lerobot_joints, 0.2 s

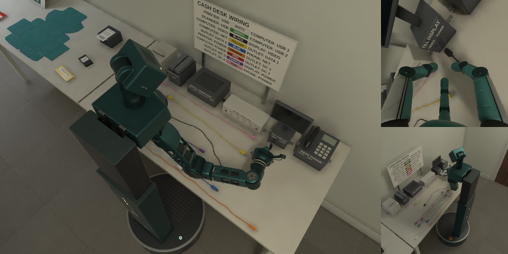R joints 71 22 83 86 -82 106, 433 -363 83, 73 13 -67, -66 -12 -74, 34, tips 0 -25 152, 22 13 153, -22 13 152. Torso joints 595. Base. Camera -262 -474 1292, 41 34 -85, 62 -79 -3
{"j1.pos": 71.2, "j2.pos": 22.5, "j3.pos": 83.3, "j4.pos": 85.7, "j5.pos": -82.2, "j6.pos": 106.4, "grip.pos": 23, "thumb_x.pos": 0.0, "thumb_y.pos": -24.9, "thumb_z.pos": 152.2, "index_x.pos": 21.8, "index_y.pos": 12.6, "index_z.pos": 152.7, "middle_x.pos": -21.9, "middle_y.pos": 12.6, "middle_z.pos": 152.5, "t1.pos": 594.6, "forward.pos": 0.0, "left.pos": 0.0, "turn_left.pos": 0.0}

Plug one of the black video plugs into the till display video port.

{"j1.pos": 71.0, "j2.pos": 22.4, "j3.pos": 83.5, "j4.pos": 85.5, "j5.pos": -82.0, "j6.pos": 106.5, "grip.pos": 23, "thumb_x.pos": 0.0, "thumb_y.pos": -25.5, "thumb_z.pos": 152.2, "index_x.pos": 22.2, "index_y.pos": 12.1, "index_z.pos": 152.7, "middle_x.pos": -22.0, "middle_y.pos": 12.3, "middle_z.pos": 152.5, "t1.pos": 594.6, "forward.pos": 0.0, "left.pos": 0.0, "turn_left.pos": 0.0}
